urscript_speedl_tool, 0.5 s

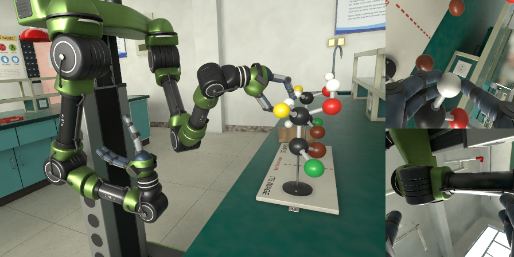R -241 174 689, -64 -73 25, -68 69 27, 126, tips 0 -75 146, 12 74 147, -12 74 147. L 269 112 711, 79 60 7, 60 -79 12, 22, tips 0 21 145, 12 -18 146, -12 -18 146. Base. Camera 1197, -2 23 97, 100 7 0

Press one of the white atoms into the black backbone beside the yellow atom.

speedl(in_tool([0.000, 0.000, 0.000, 0.00, 0.00, 0.00]), a=5) # right
rq_move(0) # right
set_thumb([0.000, 0.000, 0.000]) # right
set_index([0.000, 0.000, 0.000]) # right
set_middle([0.000, 0.000, 0.000]) # right
speedl(in_tool([0.001, 0.001, -0.002, 0.00, 0.00, 0.00]), a=5) # left
rq_move(240) # left
set_thumb([0.000, 0.000, 0.000]) # left
set_index([0.000, 0.000, 0.000]) # left
set_middle([0.000, 0.000, 0.000]) # left
set_base([0.000, 0.000, 0.000])
